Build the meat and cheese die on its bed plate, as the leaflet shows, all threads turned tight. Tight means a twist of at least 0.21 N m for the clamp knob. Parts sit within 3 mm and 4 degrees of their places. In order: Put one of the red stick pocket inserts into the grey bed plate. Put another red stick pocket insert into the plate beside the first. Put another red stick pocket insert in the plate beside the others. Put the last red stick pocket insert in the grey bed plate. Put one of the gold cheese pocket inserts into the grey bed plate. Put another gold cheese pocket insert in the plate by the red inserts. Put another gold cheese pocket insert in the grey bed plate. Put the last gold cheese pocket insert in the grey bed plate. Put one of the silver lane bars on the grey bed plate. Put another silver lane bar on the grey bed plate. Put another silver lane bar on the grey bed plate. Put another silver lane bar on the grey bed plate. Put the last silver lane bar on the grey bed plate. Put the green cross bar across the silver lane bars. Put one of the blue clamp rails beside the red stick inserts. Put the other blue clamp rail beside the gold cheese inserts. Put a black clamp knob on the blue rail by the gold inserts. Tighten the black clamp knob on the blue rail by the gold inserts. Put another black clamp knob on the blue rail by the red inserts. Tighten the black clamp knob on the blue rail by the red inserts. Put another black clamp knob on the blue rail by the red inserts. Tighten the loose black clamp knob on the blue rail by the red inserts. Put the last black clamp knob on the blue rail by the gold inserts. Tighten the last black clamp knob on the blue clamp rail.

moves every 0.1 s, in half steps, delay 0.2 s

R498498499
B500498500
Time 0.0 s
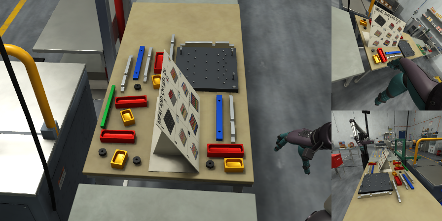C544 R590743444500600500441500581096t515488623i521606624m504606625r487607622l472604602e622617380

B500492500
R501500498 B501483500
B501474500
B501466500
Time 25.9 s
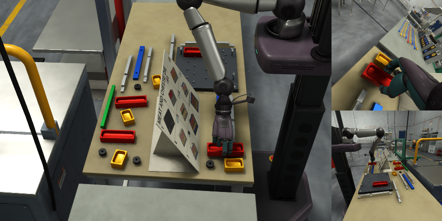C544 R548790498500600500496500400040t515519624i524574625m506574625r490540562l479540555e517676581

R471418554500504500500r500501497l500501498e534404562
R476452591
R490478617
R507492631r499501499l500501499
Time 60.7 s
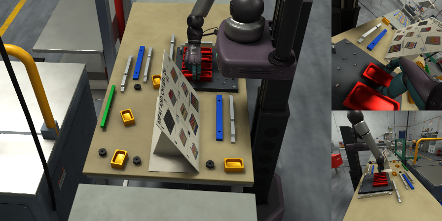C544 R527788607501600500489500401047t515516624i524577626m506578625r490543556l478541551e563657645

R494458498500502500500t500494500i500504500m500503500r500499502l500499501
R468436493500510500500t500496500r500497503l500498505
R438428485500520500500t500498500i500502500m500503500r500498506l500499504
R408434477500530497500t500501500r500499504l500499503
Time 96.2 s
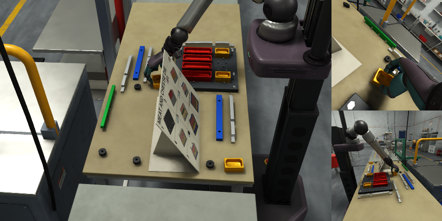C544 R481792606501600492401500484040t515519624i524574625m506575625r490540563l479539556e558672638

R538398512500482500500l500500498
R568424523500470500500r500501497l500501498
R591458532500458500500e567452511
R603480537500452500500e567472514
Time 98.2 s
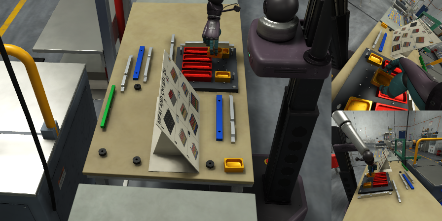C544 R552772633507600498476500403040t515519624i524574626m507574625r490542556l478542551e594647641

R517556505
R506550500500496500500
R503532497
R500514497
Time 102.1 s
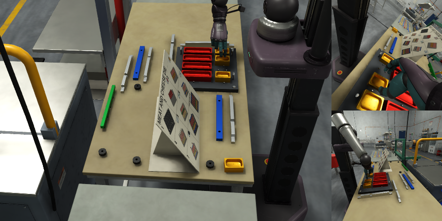C544 R560777636507600499489499401048t515515624i524578626m507578625r490541562l478540555e594651643

Rl500500502
Rr500500502
Rr500499501 B500497500
Rr500499501 B498487500
B495471500
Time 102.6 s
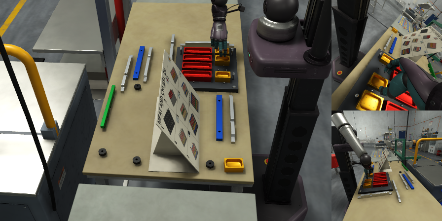C544 R559777636508600498489499401046t515516624i524577626m506577625r490541565l478539559e594651643

B493458500
B492454500
B493460500
B495473500
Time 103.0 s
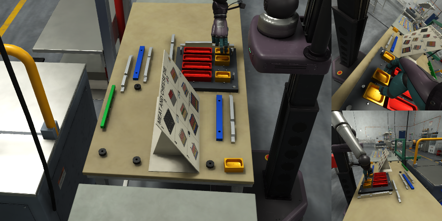C544 R562776645508600499489500401046t515516624i524577626m506577625r490540566l478539559e597651653

hold
hold
hold
hold
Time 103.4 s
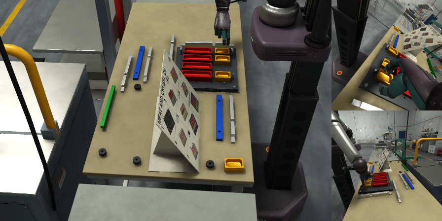C544 R566777658507600498489499401046t515516624i524577626m506577625r490540566l478539559e601650665

hold
hold
hold
hold
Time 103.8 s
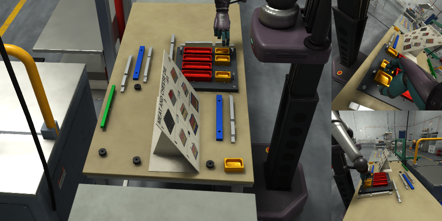C544 R565777657508600498489499401046t515516624i524577626m506577625r490540566l478539559e600651664

R498498475t500498500i500502500m500503500
R498498451t500497500i500504500m500504500
R496498417t500497500
R495500391502498501500
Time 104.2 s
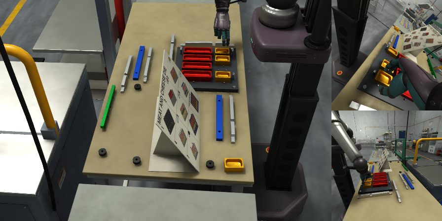C544 R565777656508600498489499401046t515516624i524577626m506577625r490540566l478539559e600650664

R493500371500498503500
R493498363
R491498362500498503500
R491498362
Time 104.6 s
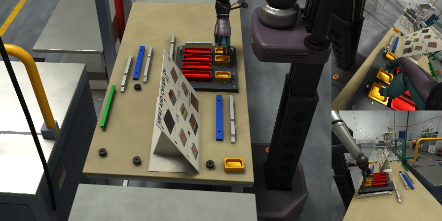C544 R564777640507600499489500401052t515513624i524581626m507581625r490540566l478539559e598647663

R493498360
R494498362499498502500
R494498362
R494498362500498503500
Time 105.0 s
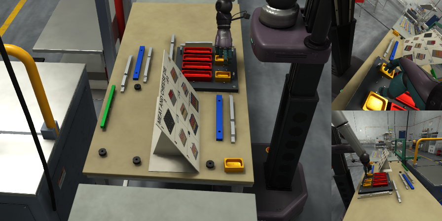C544 R563777617506600499490500400053t515513624i524581626m507581625r490540566l478539559e591646662

R493498363500498503500
R493498363
R491500362500498503500
R494500362
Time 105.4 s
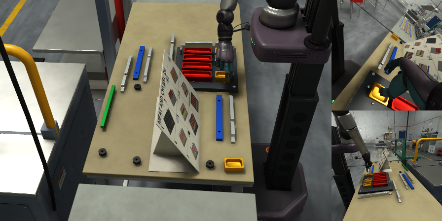C544 R561777594505600500492500400053t515513624i524581626m507581625r490540566l478539559e577649660

R494500362500498503500
R494498362
R493498363499498504500e372554406
R494498362e380554394
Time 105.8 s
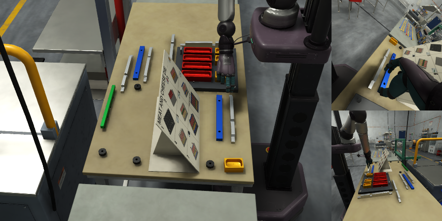C544 R559777570505600500493500400053t515513624i524581626m507581625r490540566l478539559e554656652

R496500363e389550384
R496500363499498502500e398542368
R494500364500498503500e412536358
R494498364
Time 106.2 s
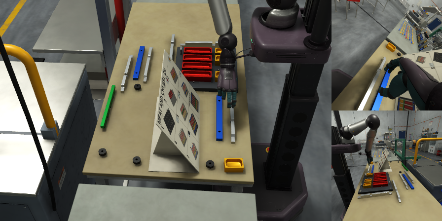C544 R558777546503600500494500400053t515513624i524581626m507581625r490540566l478539559e532664634

R494498364500498503500
R494498364
R494498364497498503500e468504352
R494498364e481504358
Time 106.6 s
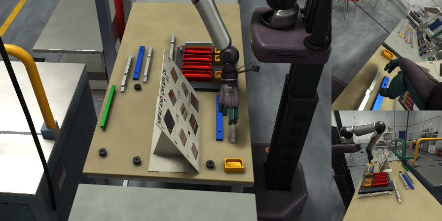C544 R556777523502600501495501400053t515513624i524581626m507581625r490540566l478539559e518669608

R494498364499498502500e491498362
R494502367500498503500e500500367
R494518380e505512382
R497538401e508532403
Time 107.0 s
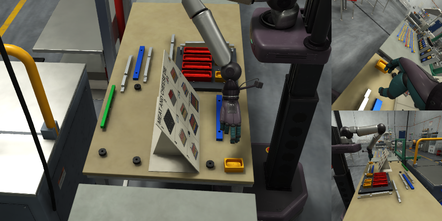C544 R555777500501600500496500400053t515513624i524581626m507581625r490540566l478539559e514669583

R499548435
R499548467
R501532490
hold
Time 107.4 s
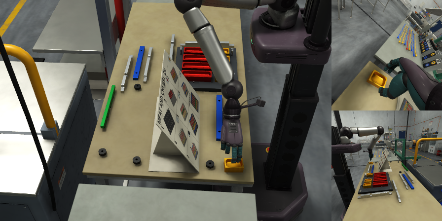C544 R554782481501600501496501400053t515513624i524581626m507581625r490540566l478539559e515672564

R502504501499500502500
R503500503
hold
hold
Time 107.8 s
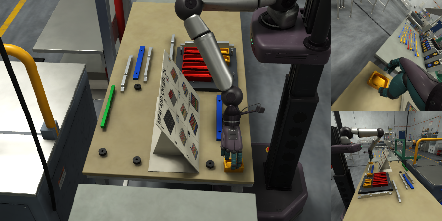C544 R554786480500600501496501400053t515513624i524581626m507581625r490540566l478539559e515677563

R505512504
R506526505
R505536507
R505534504
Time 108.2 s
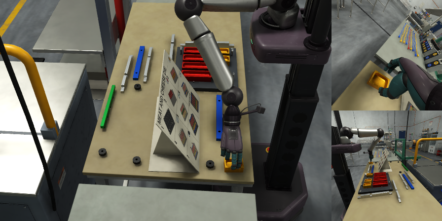C544 R554787480500600500497500400053t515513624i524581626m507581625r490540566l478539559e515677563

R503524503
hold
hold
Rt500506500i500495500m500495500
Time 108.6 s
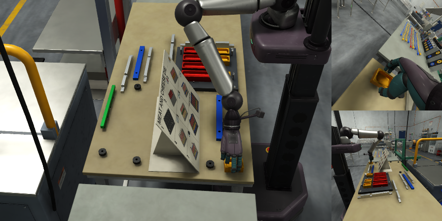C544 R554793480500600500497500400053t515513624i524581626m507581625r490540566l478539559e515683564

hold
Ri500495500m500495500
Rt500499500i500494500m500495500
R502498501t500499500i500499500m500499500
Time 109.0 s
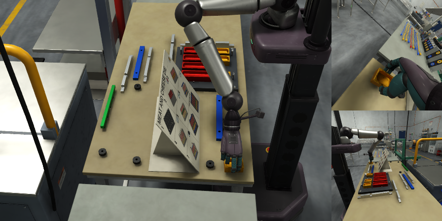C544 R554793480500600500497500400044t515517624i524577626m506577625r490540566l478539559e515684564

Rt501511498i499495499m500496498r500500499l500500499
Rt502524495i499492498m499492497r500500497l501500497
Rt503531492i498487497m499488496
R502494501r500500497
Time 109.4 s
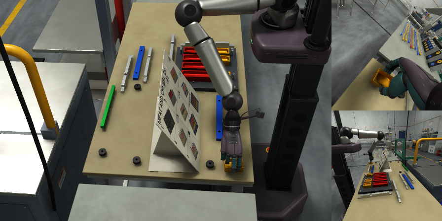C544 R554793480500600500497500400042t515518624i524575625m507575625r490540565l478539559e515684564

R502474501i499485497m500486496r500500497l501500498
R502448501t502528492l500500498e497454503
R502412504499498502500r500500497l500500498
R504390511500494500500r500500497l500500498
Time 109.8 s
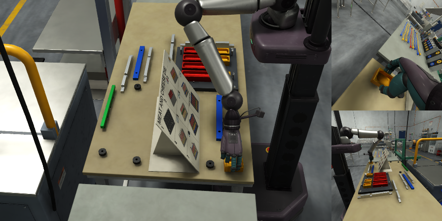C544 R554791480500600500496500400040t515519624i524575625m506575625r490540561l479539556e515683564

R505400531500480500500
R505424552500468500500r500501498l500501498
R504460571500458500500
R502480579500452500500
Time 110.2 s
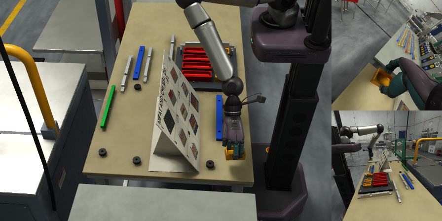C544 R554775483500600500503500400040t515520624i524575625m507575625r490540558l479539553e515666565

R504494581500450500500r500501499l500501499
R504498581500450500500
R505500579501452498500
R504498581501452498500r499501499l500501499
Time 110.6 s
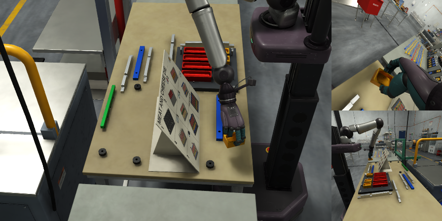C544 R555772496499600500530500405040t515520624i524575625m507575625r490541557l478541552e517654571

R504498581500450500500
R504498581500450500500e512470513
R504498581500450500500
R505498579500452500500
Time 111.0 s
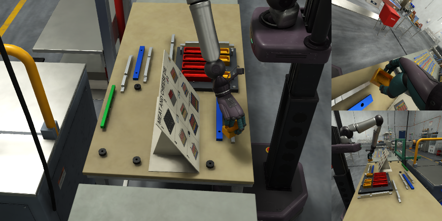C544 R555772509500600499556500417040t515520624i524575625m507575625r490542556l478542551e518648576

R505498579500452500500
R505498579503452500500
R504498581503450500500
R504498581503450500500
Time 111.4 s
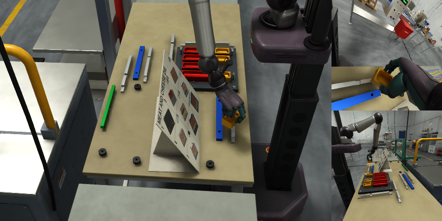C544 R556772522500600499578500437040t515520624i524575625m507575625r490542556l478542551e520644579

R504498581500450500500
R505498579500450500500
R505498579500452500500
R505498579500452500500e508486491
